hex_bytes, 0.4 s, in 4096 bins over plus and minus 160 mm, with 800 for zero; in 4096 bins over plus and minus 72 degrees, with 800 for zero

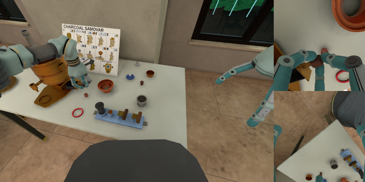R 305 259 213, 0 100 0, -100 0 -9, 142, tips 0 -82 147, 71 41 147, -71 41 147. L -305 501 502, 0 100 0, 98 0 -22, 12, tips 0 12 144, 14 -7 145, -14 -7 145. Base. Camera 571, 0 74 67, 100 0 0

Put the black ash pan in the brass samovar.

8008008008008008000008008008008008008008008008008177D381B7FA80280CE2C800800800800800800800800800800800800
